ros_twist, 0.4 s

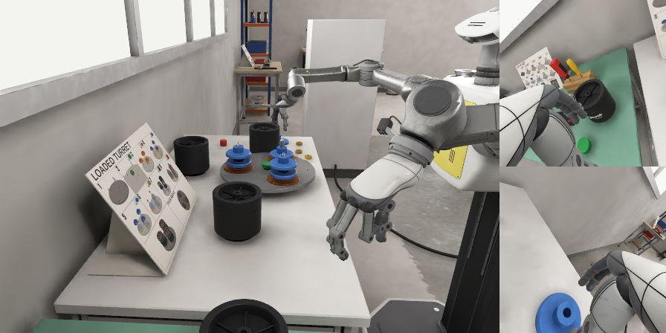R 607 -654 87, -1 0 -100, 49 -87 0, 67, tips 12 9 133, 26 92 135, 7 93 135, -11 43 71. L 502 549 235, 0 0 -100, -84 -54 0, 71, tips 12 -8 134, 26 -94 135, 7 -94 136, -11 -44 71. Base. Camera 651 1054 568, 6 -92 -38, -100 -6 0

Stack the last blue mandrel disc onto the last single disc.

right_twist: {linear: {x: 0.002, y: -0.002, z: -0.109}, angular: {x: 0.00, y: -0.02, z: 0.00}}
right_gripper: {position: 0.035}
right_thumb: {thumb_x: 0.006, thumb_y: 0.031, thumb_z: 0.001}
right_index: {index_x: 0.000, index_y: -0.036, index_z: 0.000}
right_middle: {middle_x: 0.000, middle_y: -0.036, middle_z: 0.000}
right_ring: {ring_x: 0.000, ring_y: 0.000, ring_z: 0.000}
left_twist: {linear: {x: 0.000, y: 0.000, z: 0.000}, angular: {x: 0.00, y: 0.00, z: 0.00}}
left_gripper: {position: 0.071}
left_thumb: {thumb_x: 0.000, thumb_y: 0.000, thumb_z: 0.000}
left_index: {index_x: 0.000, index_y: 0.000, index_z: 0.000}
left_middle: {middle_x: 0.000, middle_y: 0.000, middle_z: 0.000}
left_ring: {ring_x: 0.000, ring_y: 0.000, ring_z: 0.000}
cmd_vel: {linear: {x: 0.000, y: 0.000}, angular: {z: 0.000}}
